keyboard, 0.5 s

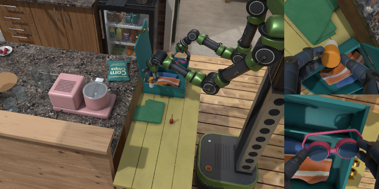R 280 1317 1653, 0 100 6, 100 -1 5, 89, tips 0 -53 146, 12 53 147, -12 53 146. L 57 1258 1374, 0 100 0, -60 0 80, 24, tips 0 21 145, 12 -21 147, -12 -19 146. Base. Camera 1472, 0 72 70, 100 1 0

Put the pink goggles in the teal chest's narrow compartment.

R> a19 f26 w35 e10 x16 L> x15
